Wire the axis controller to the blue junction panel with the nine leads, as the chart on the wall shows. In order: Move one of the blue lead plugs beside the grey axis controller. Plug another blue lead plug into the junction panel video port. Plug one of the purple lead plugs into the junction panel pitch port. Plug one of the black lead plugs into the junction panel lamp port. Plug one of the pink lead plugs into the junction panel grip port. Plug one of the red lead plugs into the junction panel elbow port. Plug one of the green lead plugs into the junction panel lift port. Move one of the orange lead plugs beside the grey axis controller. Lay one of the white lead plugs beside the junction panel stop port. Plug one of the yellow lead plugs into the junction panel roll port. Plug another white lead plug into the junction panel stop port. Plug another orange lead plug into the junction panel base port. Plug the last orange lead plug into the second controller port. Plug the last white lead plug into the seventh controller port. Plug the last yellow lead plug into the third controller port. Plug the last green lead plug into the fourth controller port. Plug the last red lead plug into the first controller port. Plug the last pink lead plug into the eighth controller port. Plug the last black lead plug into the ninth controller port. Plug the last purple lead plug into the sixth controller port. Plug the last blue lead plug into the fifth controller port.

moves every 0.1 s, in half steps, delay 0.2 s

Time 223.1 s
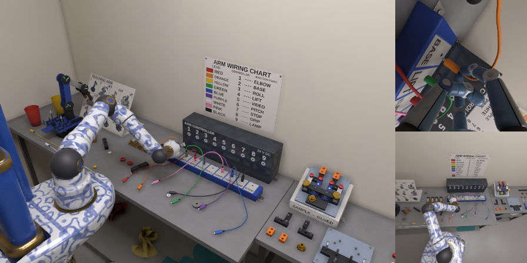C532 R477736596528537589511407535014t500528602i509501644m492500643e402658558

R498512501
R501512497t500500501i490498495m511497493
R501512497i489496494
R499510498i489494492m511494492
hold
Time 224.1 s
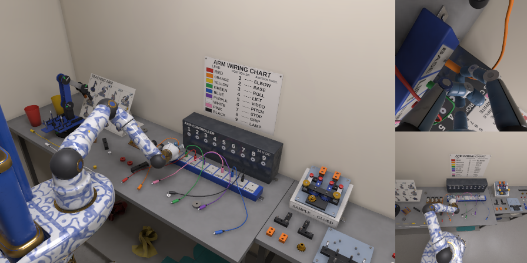C532 R476739597530531590507405531013t500528601i507503643m492501643e403662558

hold
hold
hold
Rt500500502i499500500m500501500
Ri500501500
hold
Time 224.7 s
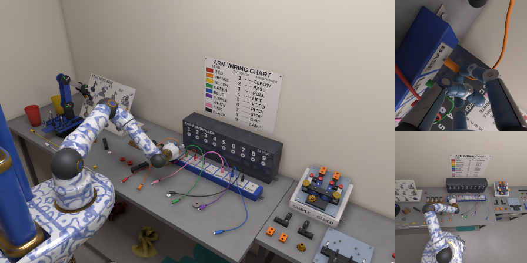C532 R476738596530532590507405531013t500528601i507500643m492499642e403661558

Rt500500499i499499500m501499500
Ri499498499m502498499
Rm503497499
Ri498498498m503497498
Ri497498498m504498497
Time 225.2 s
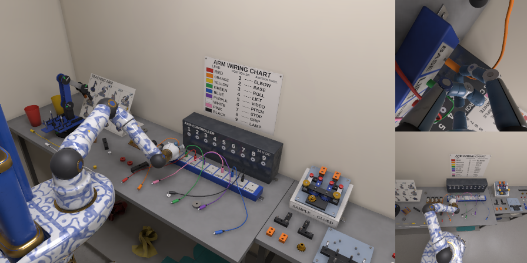C532 R477738596530532590507405531014t500528601i508500643m492499643e403661558

Rt500500501i496498498
Rm504499496
Ri495499497m504500496
Ri494499497m505500496
hold
R500504500
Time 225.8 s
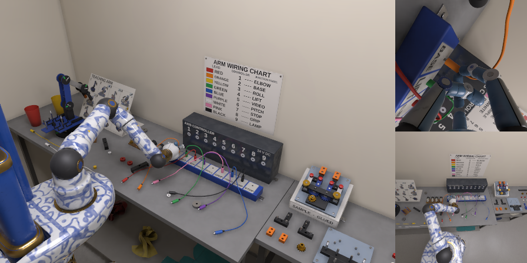C532 R477738596530532590507405531014t500528602i508500643m491499641e403661558

R500508500
R499510498
R499510498t500500499i500497499m503498501
R502508499i500493498m504496501
Rt500500501i499490497m506493501
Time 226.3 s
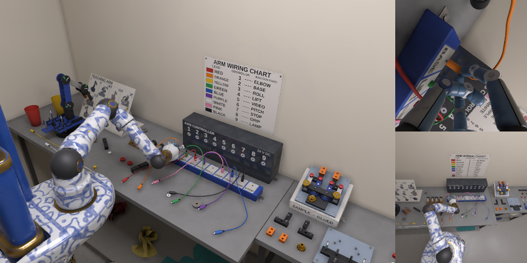C532 R476739596530532590507405531015t500528602i508504644m491501642e403662558

Rt500500501i496489495m507490497
Ri492490494m509490493
R499502503i489496494m506493493
Ri499509503m498507499
Rt500500499i500511505m499509502
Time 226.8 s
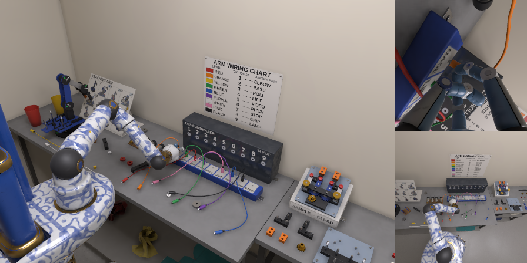C532 R477740596530532590507405531017t500528602i506491639m494492642e404663558

Rm501508502
Ri501509505m503503501
Ri501506505
Ri502507505m503500500
Rt500500501i500501501m502500500
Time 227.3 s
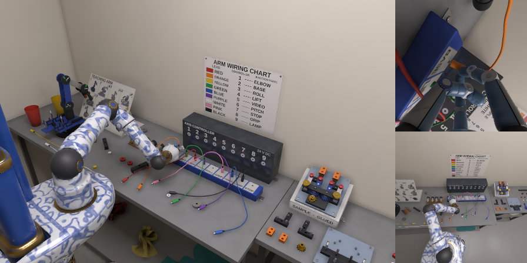C532 R476740596530532590507405531013t500528601i506503645m492502645e404663558

Ri498498498
Ri498497498m501501500
hold
hold
Rt500500499
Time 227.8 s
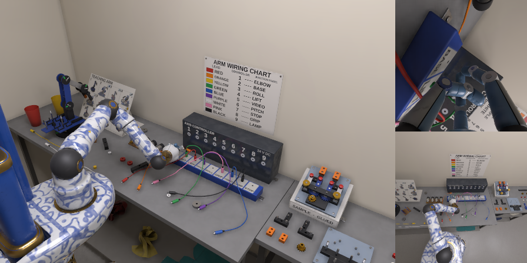C532 R476740596530532590507405531013t500528602i507505647m493502645e404663558

hold
hold
R492482477e493492500
R479466454497500499500e483476500
R459464450486498500500t500500501e463460498
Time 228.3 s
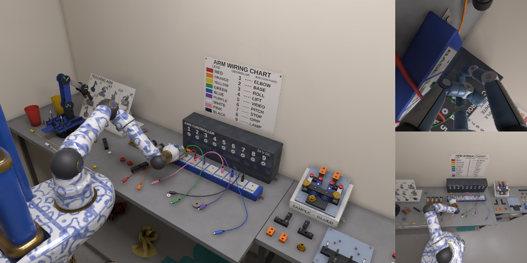C532 R476740595530532590507405531014t500528601i507505647m493503645e404663558

R440470458473494499500e436446497
R427478470456488499500e408436492
R423482479443484497500e390430483
R426486483439482495500e390434473
R429488485442482496500t500500499e403442467
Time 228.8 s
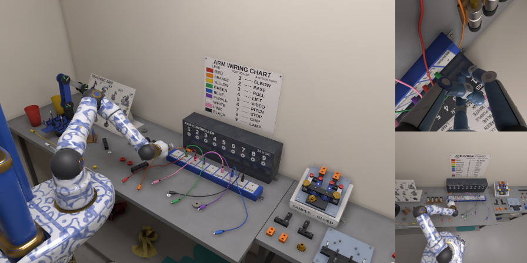C532 R459732583524559578502420560013t500528602i507504647m493503645e383647556

R433490487446482498500e415452463
R435492486450480497500e423464465
R433492487452478496500e432474466
R432494488452476496500e433484468
R423496486452472496500t500500501e429500470
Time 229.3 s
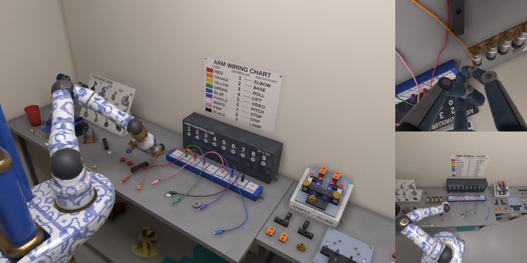C532 R442731579515586548487454588014t500528601i507504647m493503646e364637549

R414498483451468495500e424512469
R397502480448462494500e413524464
R383506477445458494500e407536459
R377512474448456491500e406540450
R376516473454454490500t500500499e409540440
